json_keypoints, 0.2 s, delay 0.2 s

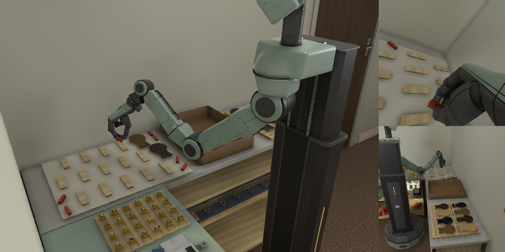R 402 -605 157, 1 0 -100, 83 -55 1, 8, tips 20 39 148, 31 66 150, 8 67 149, -13 51 68. Base. Camera 829 694 879, -47 -76 -45, -85 53 -2
{"arm": {"points": [401.4, -604.3, 276.6, 390.5, -597.2, 156.5, 413.8, -612.7, 156.7], "thumb": [19.7, 39.4, 148.0], "index": [31.2, 65.8, 149.8], "middle": [7.8, 67.3, 149.2], "ring": [-13.4, 50.8, 68.1]}, "base": [0.0, 0.0, 0.000]}

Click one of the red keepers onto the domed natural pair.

{"arm": {"points": [305.8, -613.2, 281.2, 298.9, -605.5, 161.2, 312.3, -620.3, 161.2], "thumb": [22.2, 62.4, 139.7], "index": [28.5, 54.1, 145.0], "middle": [7.2, 56.7, 144.1], "ring": [-13.4, 50.5, 68.8]}}
